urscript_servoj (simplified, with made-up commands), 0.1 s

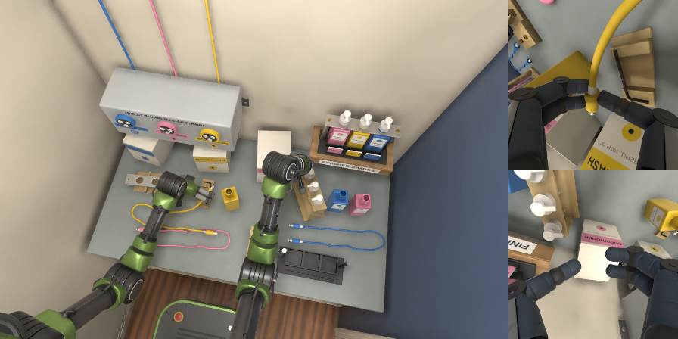R joints 2 39 95 -28 -99 -129, 703 -278 1080, 21 11 -97, -48 88 0, 28, tips 0 -23 129, 12 22 131, -12 22 131. L joints -13 22 85 -4 -86 -96, 633 16 874, 8 -61 -78, 46 72 -52, 8, tips 0 12 125, 12 -12 129, -12 -14 131. Torso joints 616. Base. Camera 251 -248 2173, 37 8 -93, 19 -98 -1
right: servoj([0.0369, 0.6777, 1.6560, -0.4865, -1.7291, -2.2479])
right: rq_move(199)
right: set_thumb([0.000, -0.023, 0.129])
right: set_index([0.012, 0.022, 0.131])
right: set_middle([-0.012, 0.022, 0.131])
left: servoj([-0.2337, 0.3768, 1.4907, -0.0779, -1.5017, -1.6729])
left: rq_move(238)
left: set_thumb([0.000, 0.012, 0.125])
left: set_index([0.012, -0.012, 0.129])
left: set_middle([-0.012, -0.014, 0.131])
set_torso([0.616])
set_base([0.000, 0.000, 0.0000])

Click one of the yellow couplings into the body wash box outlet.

right: rq_move(198)
left: servoj([-0.2237, 0.4197, 1.3952, -0.0803, -1.5430, -1.4394])
left: rq_move(255)
left: set_thumb([0.000, -0.001, 0.117])
left: set_index([0.012, 0.001, 0.122])
left: set_middle([-0.012, 0.001, 0.122])
set_base([0.000, 0.000, 0.0002])
